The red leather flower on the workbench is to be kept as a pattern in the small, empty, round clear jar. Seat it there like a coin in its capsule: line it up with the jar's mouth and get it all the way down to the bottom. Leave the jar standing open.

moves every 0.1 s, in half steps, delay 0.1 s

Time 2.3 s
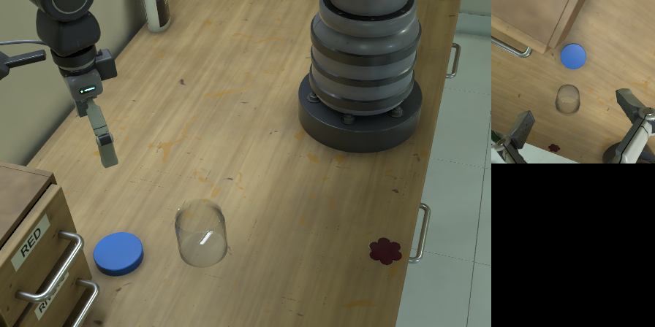C544 R451629395500600500457500590092

hold
R518500499
R548502499502500498500
R578504500502500496500
R596506501502498494500
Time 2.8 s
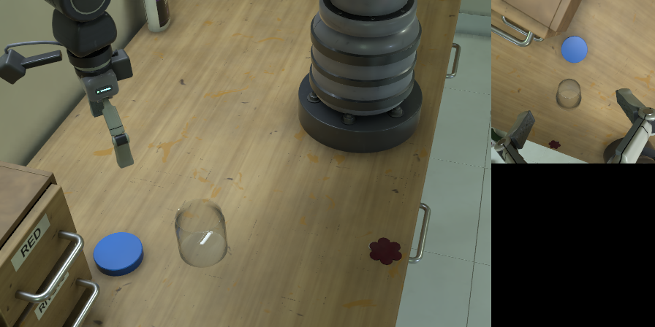C544 R457629395501600501457499590092

R606510502503498492500
R608514500503500492500
R608518500502500494500
R608522500502500494500
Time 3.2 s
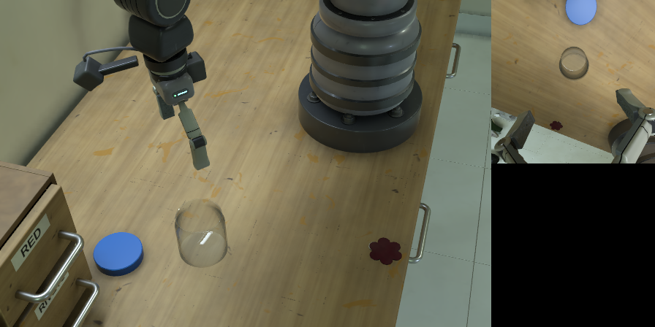C544 R479632395505600503457500590092

R606526502505498492500
R604530500505498492500
R602536499503498492500
R600540499503500492500
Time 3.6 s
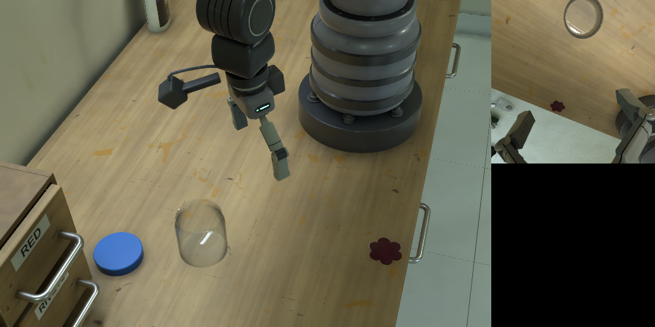C544 R501637395510599505456499590092

R598546501503500492500
R594552501503500492500
R590560501505498492500
R584568500505498492500
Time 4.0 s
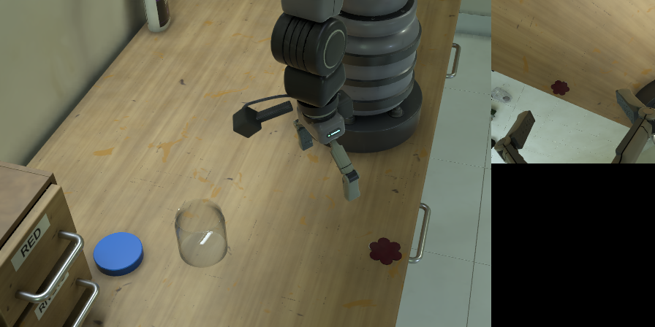C544 R522648395515599507455500590092

R576574501503498490500
R568582501503500490500
R552588498505500492500
R538590499502500494500
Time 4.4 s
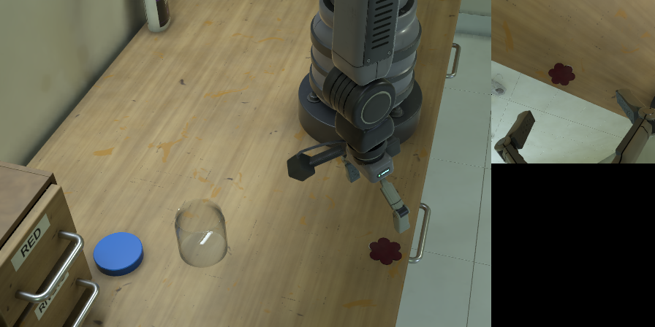C544 R537664395521597511455500589092

R524578500500500496500
R512558499
R502534496
R500514498
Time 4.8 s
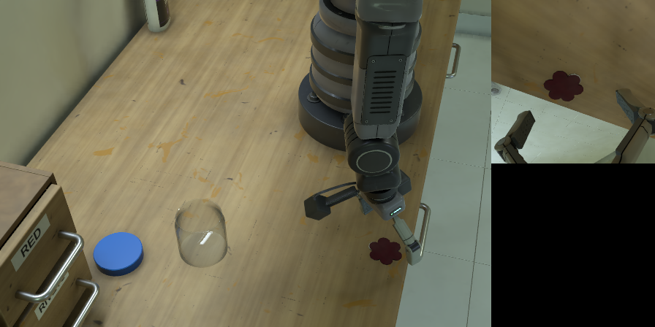C544 R542679395523597512454500589092

R500504500500500500500
R500500500
hold
R500498498500500500460
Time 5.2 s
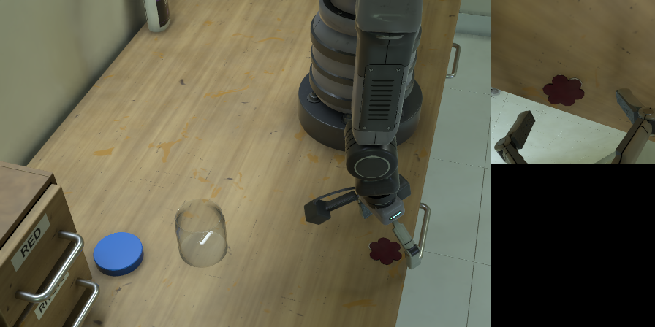C544 R542680395523597512454500589092

R498500494500500500460
R497502486500502500460
R497504486500504500460
R499502492500502500460
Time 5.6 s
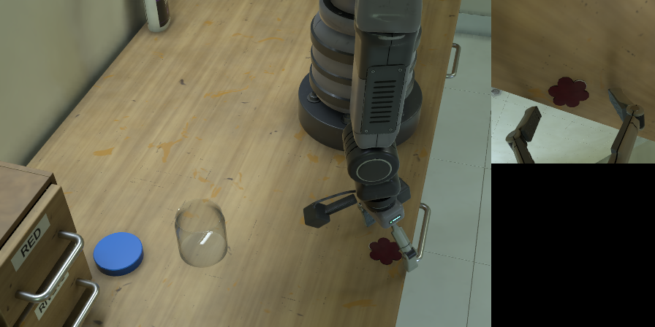C544 R541680393523597512455500589075

R500500498500500500466
hold
hold
hold
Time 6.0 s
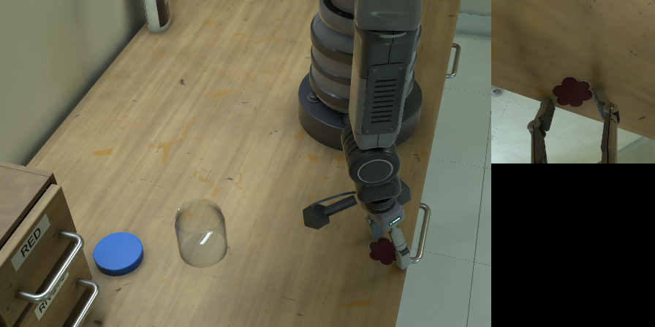C544 R541679392523597511455500589045

hold
R490482501
R476456504500500500492
R453438507
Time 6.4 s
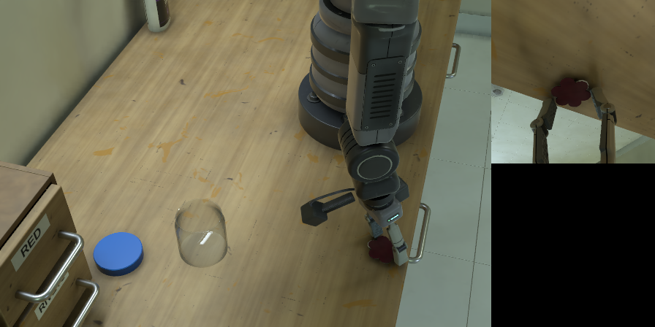C544 R540677392523597511455500589043

R433438509
R417444510500502500500
R409452513
R405460513
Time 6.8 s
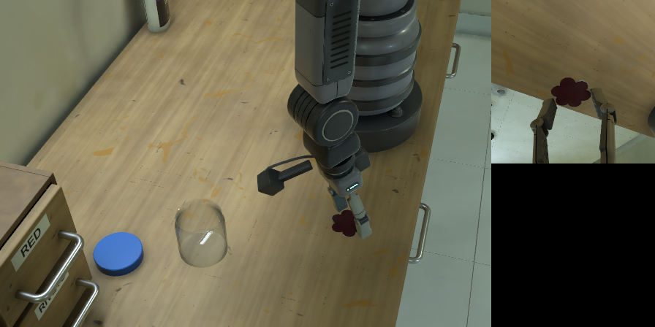C544 R525664394523597511456501590043

R401466513
R399472513
R399478513
R399484513
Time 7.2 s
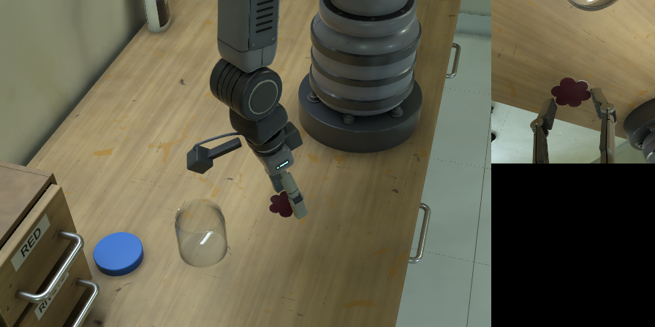C544 R504658397523597511456500590043

R399490513
R403496511
R413504510
R431508509
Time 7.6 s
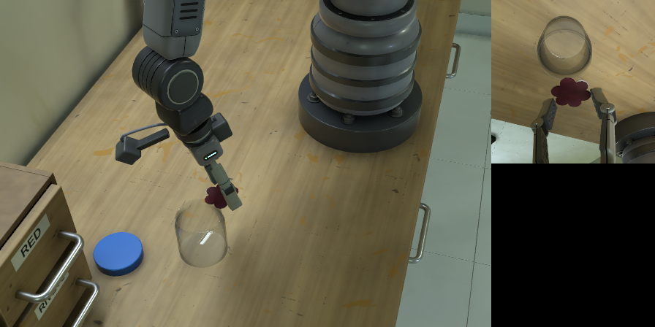C544 R484656400523597511456500590043

R453510507
R476506502
hold
hold
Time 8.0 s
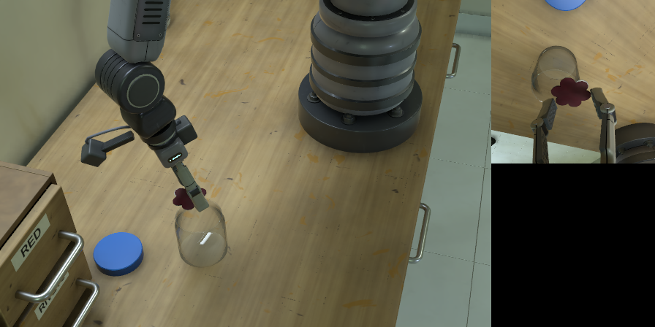C544 R475657401523597511456500590043

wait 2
R502514504
R501524510
R501524508
R500514504
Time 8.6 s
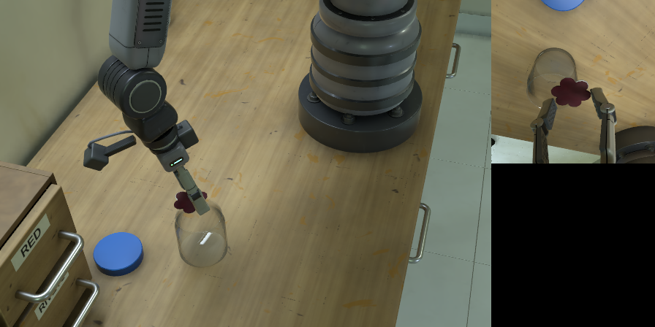C544 R476660402523597511456500590043

R500506500
hold
hold
R500502500500500500510
R500500500498502498508
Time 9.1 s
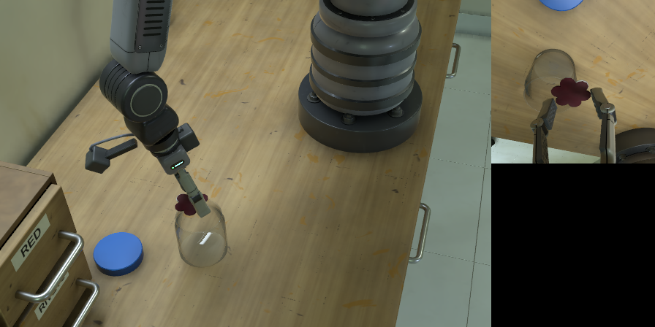C544 R476661403523597511456500590043

R498496502484502495500
R496492506471504492500
R495494508463506491500
R495496508463506489500
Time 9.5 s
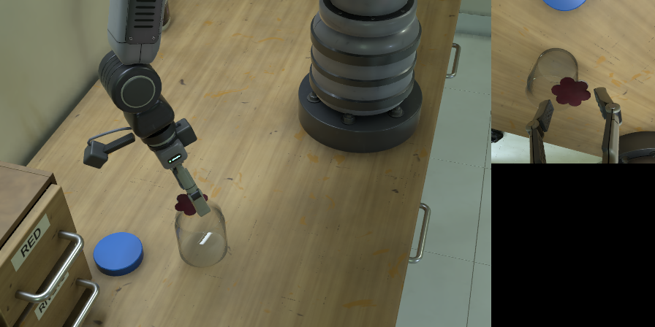C544 R475661403526596500458511590051

R495496508463504489500
R496498506461504491500
R496500506461504491500
R496500506461504489500
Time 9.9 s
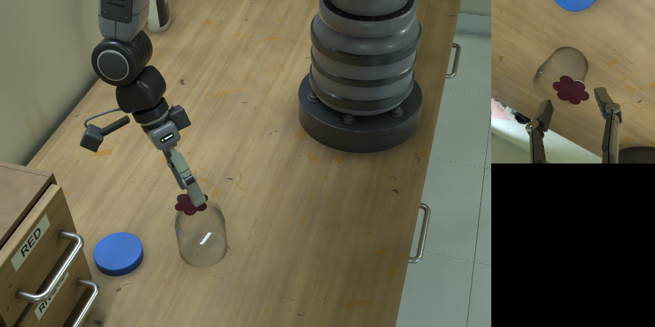C544 R474660404532591473463538585051

R496500506461506489500
R496502506461506491500
R496502506461504491500
R498502504463504491500
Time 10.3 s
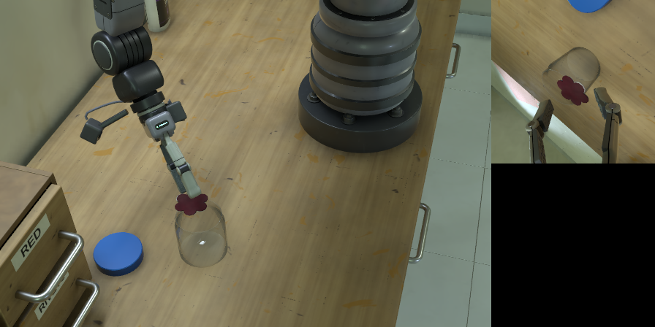C544 R473660406537577448470563572051

R498504504463506491500
R498504504461506489500
R496504504461504489500
R498504504465504491500
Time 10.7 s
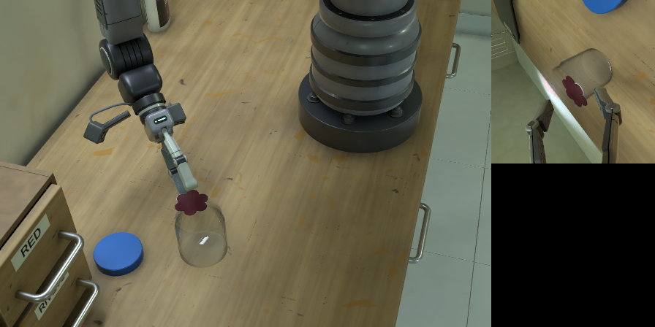C544 R473661407539557428477582553051

R498504504478504494500
hold
R500500500
hold
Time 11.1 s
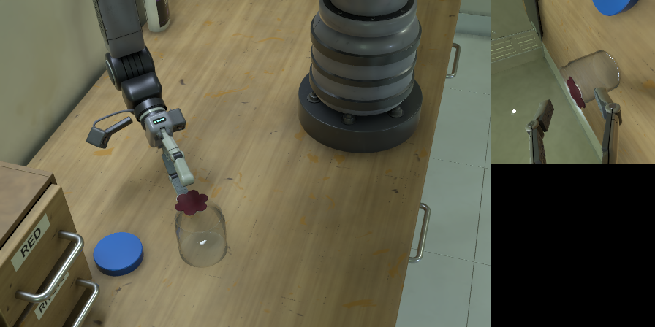C544 R472661407539542418482591538051

R502500500500498500460
R502498498500498500460
R502498498500498500460
R502498498500500500460
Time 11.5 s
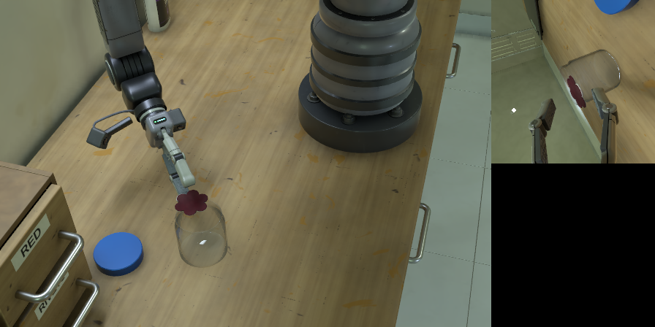C544 R473661407540542419481591538043

R500500500500500500461
hold
R500500500
hold
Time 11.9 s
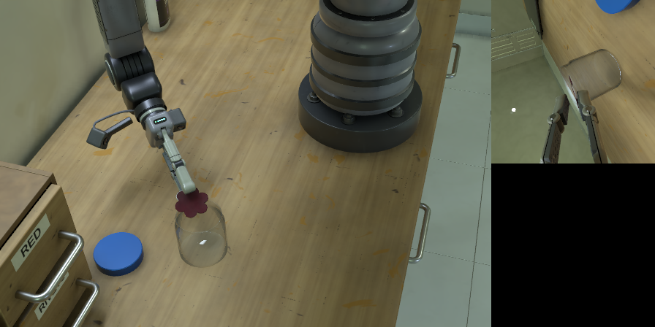C544 R473661407540542419481591538008

hold
hold
R502494496512500507500
R505488492525500514500
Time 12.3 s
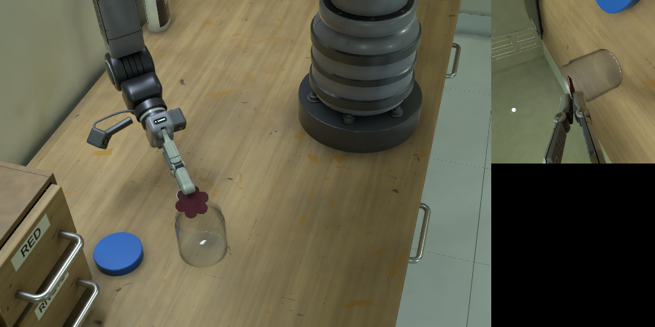C544 R473661407540543419481590539001

R505486488533500516500
R505490488535500517500
R507494488535500517500
R507496486533500516500
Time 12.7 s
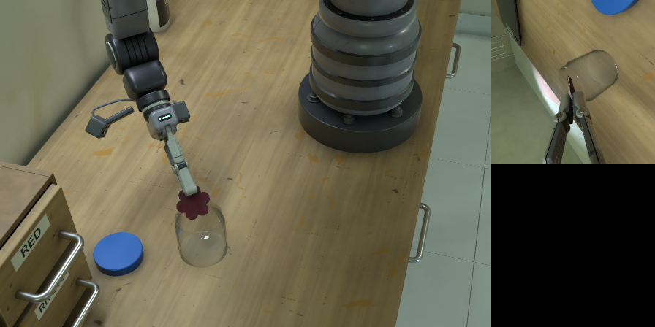C544 R474659405533565432471576558001

R507498486533500516500
R507500486533500516500
R507506484533500516500
R507510482533500516500
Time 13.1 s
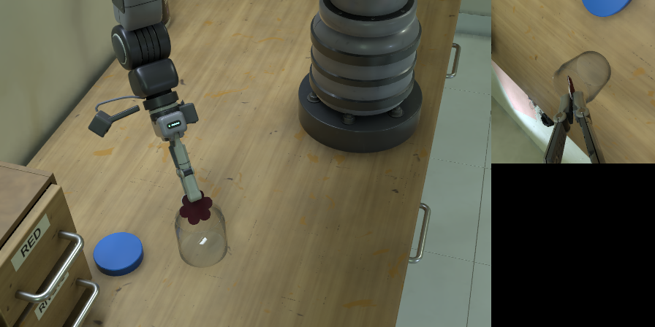C544 R475659402525583449464556574001

R507512484533500516500
R505514484531500516500
R507524482523500512500
R507534482514500507500
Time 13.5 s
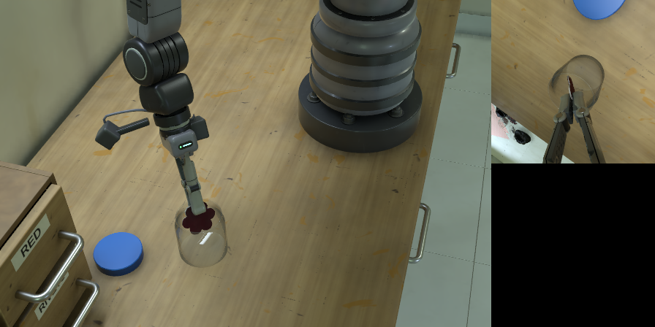C544 R477661398515594470459534585001

R507538486
R505534490
R505526492
R502518496
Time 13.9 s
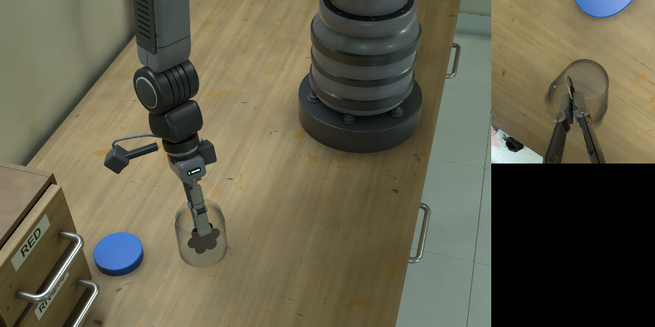C544 R478669396513596474458529586001

R500510498
hold
hold
R500500500500500500510
R500500500500500500507
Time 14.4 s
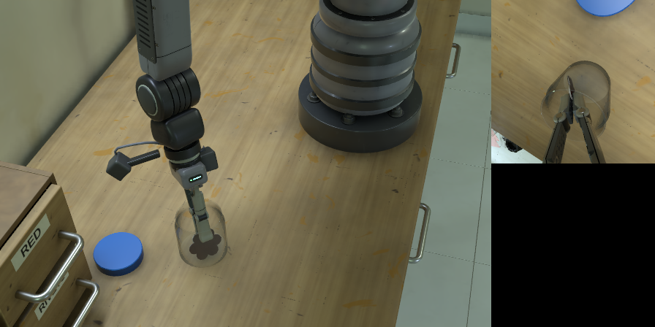C544 R478670395513596473458530586001

hold
hold
R500500500502500500500
R500500502510500505500
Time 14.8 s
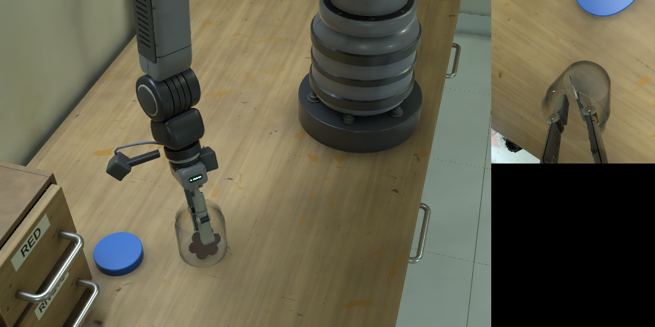C544 R478671395513596473458530586013

R498502504517500509500
R498502504519500509500
R498500504519500509500
R498486504514500507500
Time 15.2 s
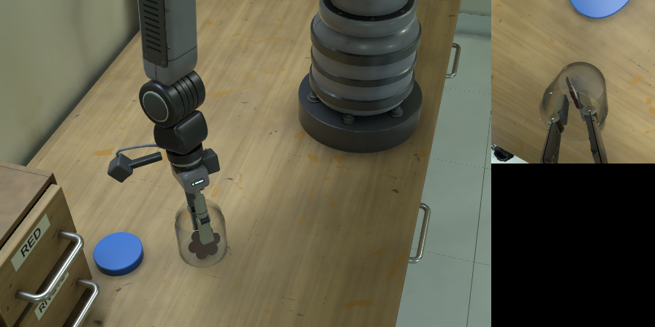C544 R478671396509598483457519588013

R498468502
R498446504
R498436506
R498452506
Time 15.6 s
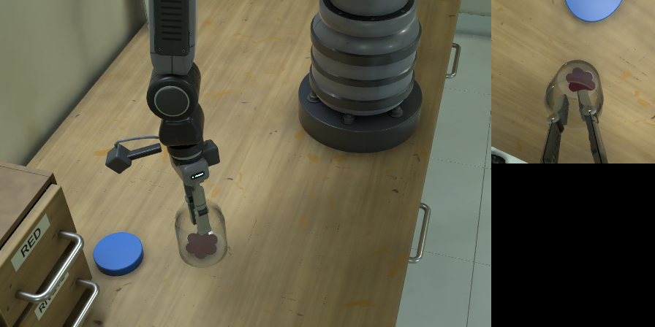C544 R478665396506599489456512589013

hold
hold
hold
R500480500500500500540
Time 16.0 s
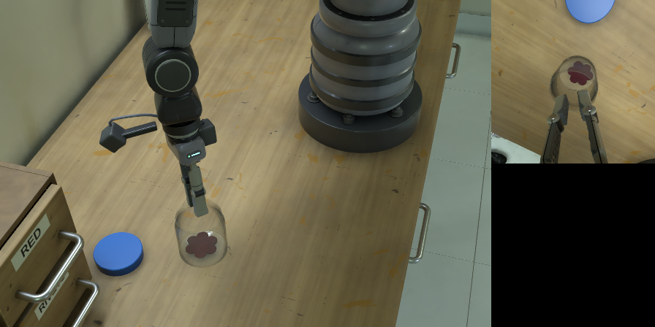C544 R477659397506599489457512589013

R500460500500500500540
R500442500500500500540
R500436500500500500540
R500438500500500500540
